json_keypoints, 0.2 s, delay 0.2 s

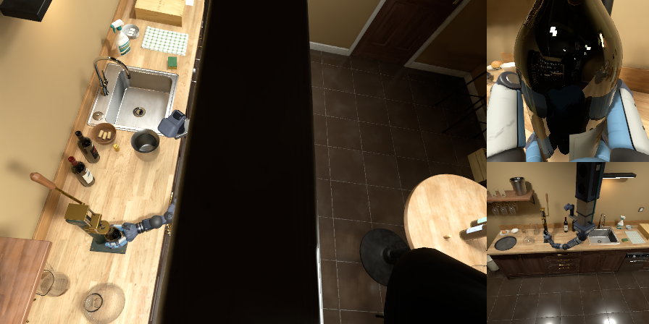R 681 157 140, 99 -14 -1, -10 -70 -70, 56, tips 0 -42 144, 28 5 141, 4 30 142, -32 -2 142. Base. Camera 494 634 1793, -36 -29 -89, -84 51 18
{"arm": {"points": [562.6, 173.8, 140.7, 685.4, 184.0, 166.5, 677.6, 130.9, 113.1], "thumb": [0.0, -42.1, 143.9], "index": [28.3, 5.4, 141.5], "middle": [4.3, 29.6, 142.3], "ring": [-31.6, -2.1, 142.3]}, "base": [0.0, 0.0, 0.000]}

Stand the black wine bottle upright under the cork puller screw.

{"arm": {"points": [578.8, 164.2, 140.7, 701.1, 168.8, 158.8, 694.2, 126.6, 116.3], "thumb": [1.0, -22.3, 137.9], "index": [6.3, -18.7, 131.5], "middle": [-17.6, 6.6, 132.3], "ring": [-12.2, 18.2, 135.0]}}
